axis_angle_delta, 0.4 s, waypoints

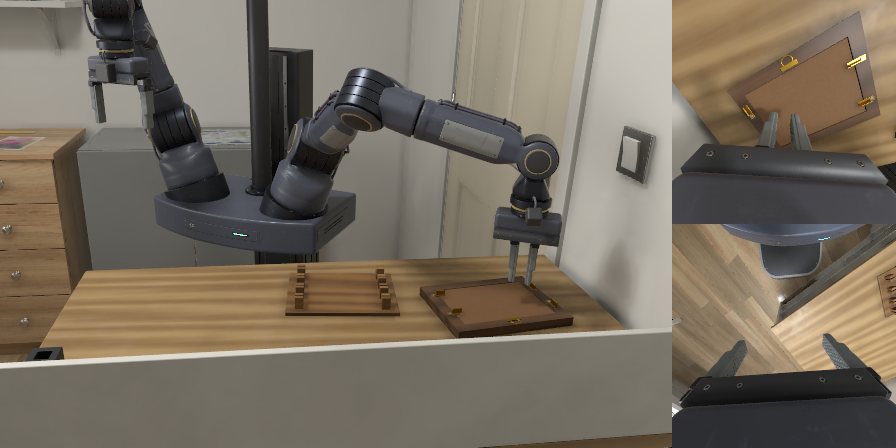R 369 -77 308, 0 0 -100, 0 100 0, 110. L 243 703 74, 0 0 -100, 9 -100 0, 18. Base. Camera 1299 786 547, -86 -37 -35, -40 92 2

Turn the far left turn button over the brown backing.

right position: 0.0 0.0 0.0; rotation: -0.52 -0.85 -0.01 0.1
left position: -1.6 6.2 -2.1; rotation: 0.00 0.00 1.00 28.9
base: 0.0 0.0 0.0
